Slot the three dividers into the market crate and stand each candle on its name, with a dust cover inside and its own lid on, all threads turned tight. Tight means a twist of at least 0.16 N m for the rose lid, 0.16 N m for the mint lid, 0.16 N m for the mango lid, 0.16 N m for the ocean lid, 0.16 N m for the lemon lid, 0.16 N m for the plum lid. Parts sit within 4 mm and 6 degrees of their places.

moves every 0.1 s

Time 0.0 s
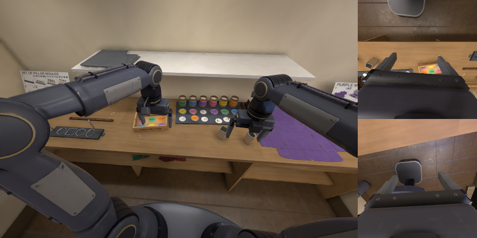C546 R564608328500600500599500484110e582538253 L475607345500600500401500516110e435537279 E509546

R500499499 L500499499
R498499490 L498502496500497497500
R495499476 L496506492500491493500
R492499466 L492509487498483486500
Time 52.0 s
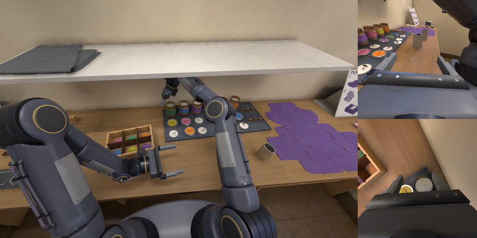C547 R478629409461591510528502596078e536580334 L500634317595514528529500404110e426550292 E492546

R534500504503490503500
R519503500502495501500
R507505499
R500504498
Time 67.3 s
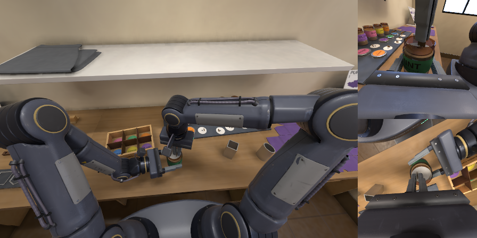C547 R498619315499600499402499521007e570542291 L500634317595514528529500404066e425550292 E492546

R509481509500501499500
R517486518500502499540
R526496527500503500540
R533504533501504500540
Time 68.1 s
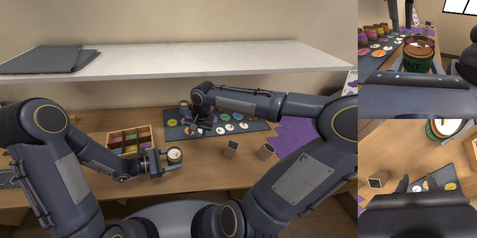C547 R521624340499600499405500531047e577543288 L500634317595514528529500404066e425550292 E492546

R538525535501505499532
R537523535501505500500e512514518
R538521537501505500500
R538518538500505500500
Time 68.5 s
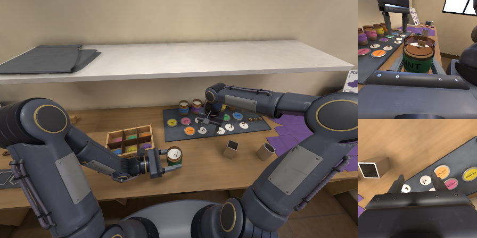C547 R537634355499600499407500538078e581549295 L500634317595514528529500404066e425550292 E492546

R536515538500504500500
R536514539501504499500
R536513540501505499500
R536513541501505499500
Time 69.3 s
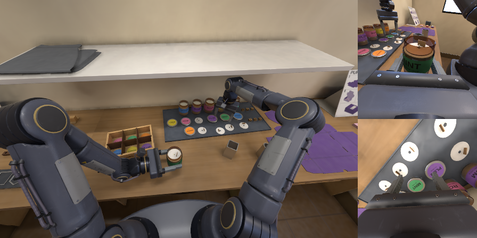C547 R568645391500600500414500551079e586567315 L500634317595514528529500404066e425550292 E492546

R529511535501503499500
R521509526501502500500
R511507514
R503505504
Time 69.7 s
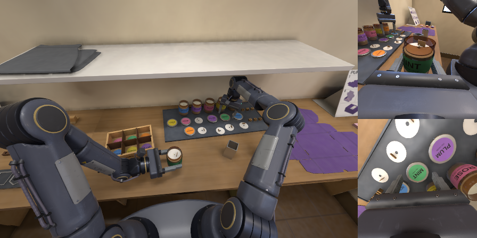C547 R576650400499600500415500553079e585578323 L500634317595514528529500404066e425550292 E492546

R499502500
R499500499500501499500
hold
R499499499500500500500
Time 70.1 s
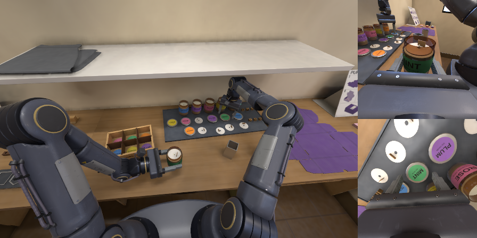C547 R576650400500600500415500553079e584578323 L500634317595514528529500404066e425550292 E492546

hold
hold
R498503498
R498508498
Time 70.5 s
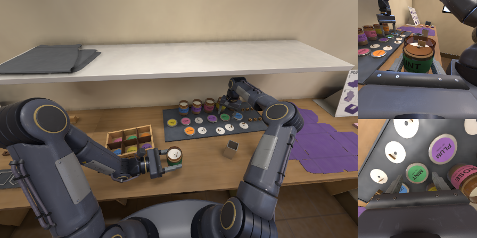C547 R575651400500600500415500553079e584578323 L500634317595514528529500404066e425550292 E492546

R499511498
R500511498
R500510499
R499507499
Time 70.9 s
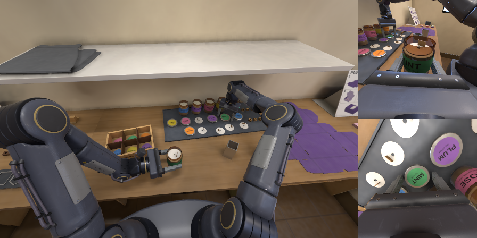C547 R575656400500600500415500553079e585580324 L500634317595514528529500404066e425550292 E492546

hold
hold
hold
R500499499500500500460
R500499499500500500460
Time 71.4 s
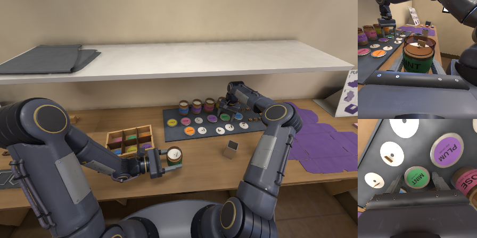C547 R575657400500600500415500553079e585580324 L500634317595514528529500404066e425550292 E492546

R500499499500500500460
R500499499501500500460
R499499499501500500490
R499499499500500500490
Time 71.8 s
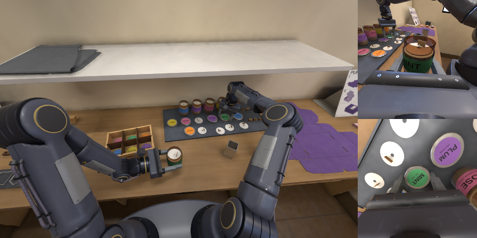C547 R575657400500600500415500553066e585580324 L500634317595514528529500404066e425550292 E492546

R499496499500500500490
R500490499
R496481493500499500500
R489471484500498500500
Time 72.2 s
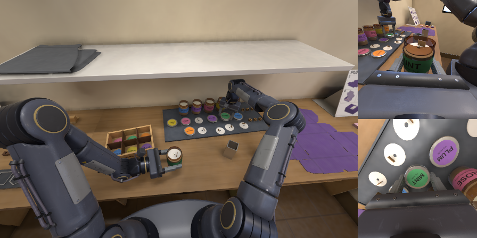C547 R574652398500600500415500552066e585578322 L500634317595514528529500404066e425550292 E492546

R479469473500496500500
R470476464500493500500
R464483459500492500500e502473475
R462486456499491500500
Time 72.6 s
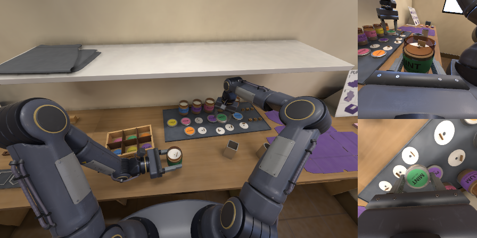C547 R562642383500600501410500544066e586564312 L500634317595514528529500404066e425550292 E492546

R462487456499491500500
R461487456500491500500
R462487457500492500500
R462486457499492501500
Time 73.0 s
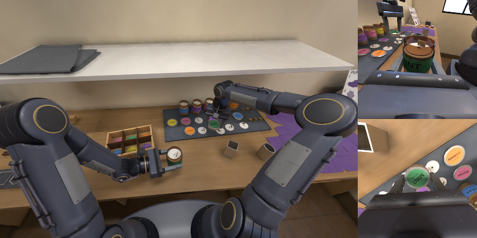C547 R546637365501600501405500532066e584554302 L500634317595514528529500404066e425550292 E492546

R463485458499492501500
R463483459500492500500
R462480460500491500500
R463477463499492500500
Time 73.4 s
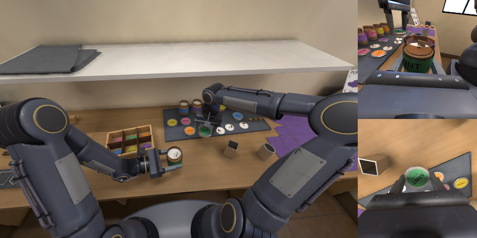C547 R530630348500600501402500520066e580547293 L500634317595514528529500404066e425550292 E492546

R463474464499492500500
R463472464500492500500
R464472464500492501500
R464473464499491501500
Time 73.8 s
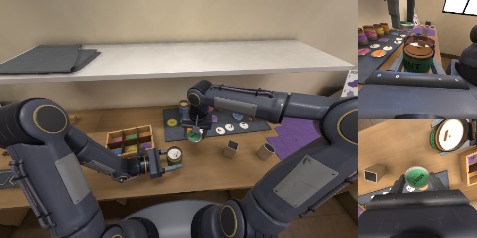C547 R515618333500600501400500508066e577543287 L500634317595514528529500404066e425550292 E492546

R463478463499491500500
R460486461500492500500
R461495462500493500500
R467502468500494500500
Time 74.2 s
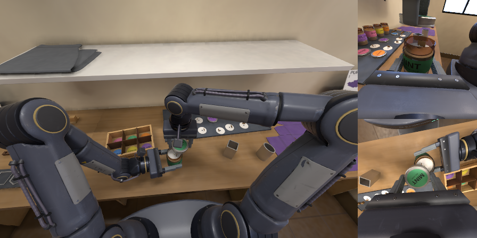C547 R499614318501600501400501497066e572541289 L500634317595514528529500404066e426550292 E492546

R478506478
R489507489
R497505497
R501502500
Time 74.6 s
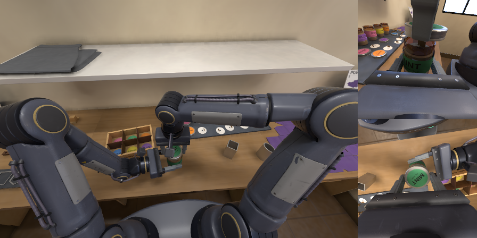C547 R495616314500600500400500495066e568542292 L500634317595514528529500404066e425550292 E492546

hold
hold
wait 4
R500502502
R500505505
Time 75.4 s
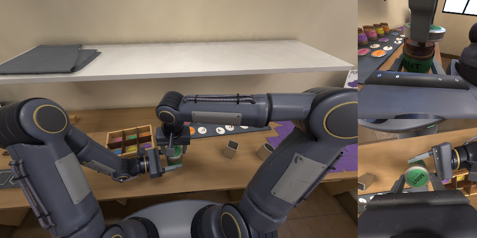C547 R495617315500600500400500495066e568542292 L500634317595514528529500404066e425550292 E492546

R500506504
R500506501
R500507499
R500508499500499500500
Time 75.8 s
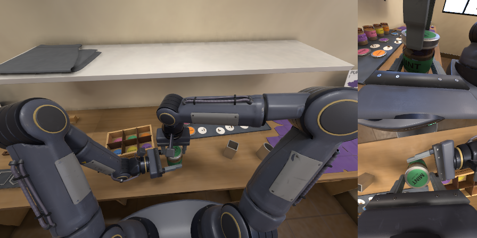C547 R495620315500600500400500495066e568543294 L500634317595514528529500404066e425550292 E492546

R500507499
R500505499500504500500
R500503499500523500500
R500501499500542500500 L500498499
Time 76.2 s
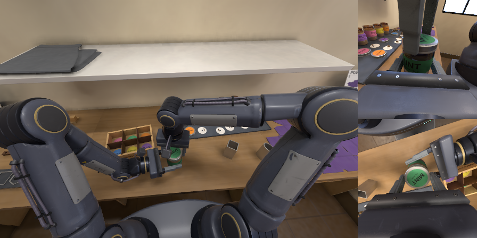C547 R495622315500600500401500516066e567543294 L500634317595514528529499404066e425550292 E492546

R500501499500553500500
R500501499500556500500
R500501499500557500500
R501501499500556500500
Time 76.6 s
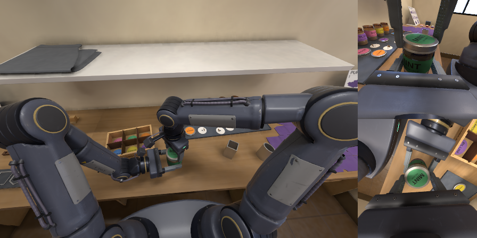C547 R495622315500600500443500582066e565540290 L500634317595514528529499404066e425550292 E492546

R501501499500555500500
R500501499500556500500
R500502499500556499500
R500502499500555499500
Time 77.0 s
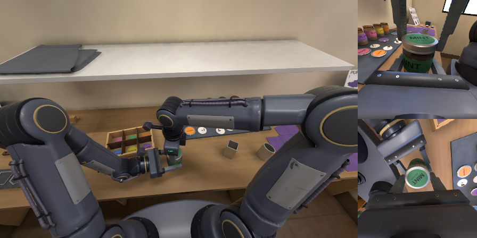C547 R495622316500600500519500598066e563538287 L500634317595514528529500404066e425550292 E492546

R501501499500555500500
R501501499500557500500
R501501499500556500500
R500501499500555500500
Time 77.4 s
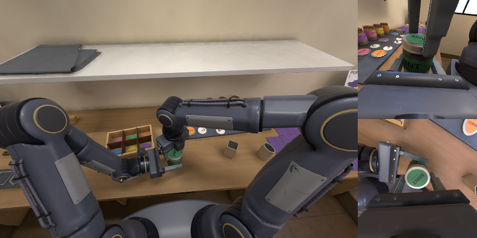C547 R495622316500600500584500554066e562537284 L500634317595514528529500404066e425550292 E492546

R501502499500556500500e498499498
R501502499500555500500
R501502499500556500500
R501501498500555500500
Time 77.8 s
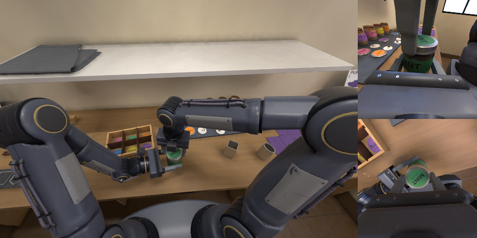C547 R495622316500600500597500477066e561537283 L500634317595514528529500404066e425550292 E492546

R501501498500556500500
R501501498500557500500
R500502499500557500500
R500502499500555500500
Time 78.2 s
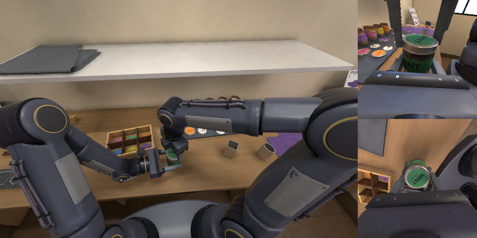C547 R495622316499600500551500414066e559536280 L500634317595514528529499404066e425550292 E492546

R501501498500555500500
R501501498500552500500
R501501499500534499500
R500501499500514499500
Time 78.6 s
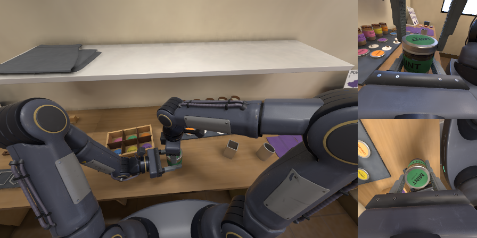C547 R495622316500600500496500400066e558535279 L500634317595514526527499404066e425550292 E492546

hold
hold
R501501499500503500516
hold
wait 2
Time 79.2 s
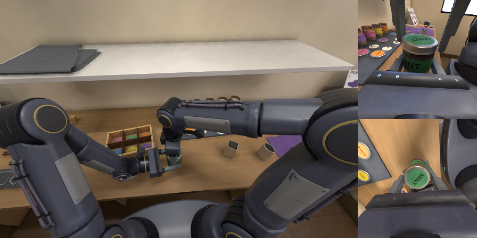C547 R495622315500600500495500400078e558535279 L500634317595514528528500404066e425550292 E492546

hold
hold
R500499499500499500500
R500499499500492500500
